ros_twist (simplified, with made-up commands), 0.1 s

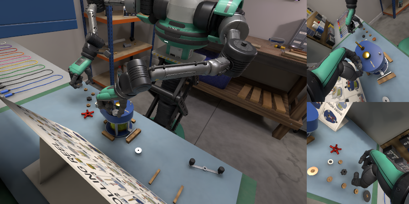R 493 -234 93, 1 0 -100, 100 -1 1, 19, tips 17 24 106, 17 71 107, 7 43 74, -10 40 66, -21 39 59. L 564 52 150, -1 -1 -100, 5 100 -1, 18, tips 15 -30 124, 24 -64 125, 6 -62 125, -10 -40 66, -22 -40 59. Base. Camera 857 358 525, -70 -38 -60, -56 82 12

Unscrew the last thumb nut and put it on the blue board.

right_twist: {linear: {x: 0.000, y: 0.000, z: 0.000}, angular: {x: 0.00, y: 0.00, z: 0.00}}
right_gripper: {position: 0.018}
right_thumb: {thumb_x: 0.000, thumb_y: 0.000, thumb_z: 0.000}
right_index: {index_x: 0.000, index_y: 0.000, index_z: 0.000}
right_middle: {middle_x: 0.000, middle_y: 0.000, middle_z: 0.000}
right_ring: {ring_x: 0.000, ring_y: 0.000, ring_z: 0.000}
right_little: {little_x: 0.000, little_y: 0.000, little_z: 0.000}
left_twist: {linear: {x: -0.003, y: 0.003, z: 0.006}, angular: {x: 0.02, y: -0.08, z: 1.67}}
left_gripper: {position: 0.003}
left_thumb: {thumb_x: 0.001, thumb_y: -0.014, thumb_z: -0.002}
left_index: {index_x: 0.000, index_y: 0.000, index_z: 0.000}
left_middle: {middle_x: 0.000, middle_y: 0.000, middle_z: 0.000}
left_ring: {ring_x: 0.000, ring_y: 0.000, ring_z: 0.000}
left_little: {little_x: 0.010, little_y: 0.000, little_z: -0.010}
cmd_vel: {linear: {x: 0.000, y: 0.000}, angular: {z: 0.00}}
